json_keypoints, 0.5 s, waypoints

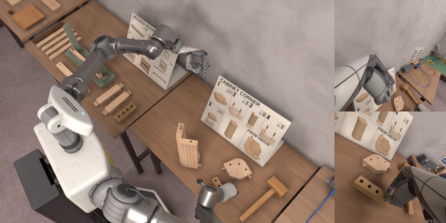R 500 -302 56, 0 0 -100, 99 -12 0, 0, tips 16 38 135, 18 60 136, 7 47 74, -11 45 66. L 627 47 519, -19 -74 -64, -97 25 0, 0, tips 22 -47 87, 19 -51 134, 7 -47 80, -11 -43 72. Camera 145 -606 1572, 21 48 -85, 83 -55 -10
{"right": {"points": [499.6, -302.4, 175.9, 490.0, -301.1, 55.9, 509.9, -303.4, 56.0], "thumb": [16.4, 37.5, 134.5], "index": [17.9, 59.7, 136.1], "middle": [7.0, 47.1, 74.3], "ring": [-10.6, 44.6, 65.7]}, "left": {"points": [650.3, 135.5, 596.4, 617.5, 49.1, 519.3, 636.8, 44.1, 519.2], "thumb": [22.5, -47.5, 86.7], "index": [18.8, -51.1, 134.3], "middle": [7.1, -47.0, 79.9], "ring": [-10.5, -43.3, 71.8]}}

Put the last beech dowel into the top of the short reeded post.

{"right": {"points": [533.9, -210.3, 317.0, 522.5, -215.9, 197.3, 541.3, -208.2, 196.9], "thumb": [16.3, 42.2, 133.3], "index": [18.4, 54.1, 134.3], "middle": [6.9, 47.1, 74.8], "ring": [-10.6, 44.6, 66.0]}, "left": {"points": [650.5, 136.0, 596.4, 617.7, 49.6, 519.2, 637.0, 44.6, 519.2], "thumb": [22.4, -47.6, 87.6], "index": [18.5, -52.0, 134.9], "middle": [7.1, -47.0, 79.8], "ring": [-10.5, -43.3, 71.7]}}
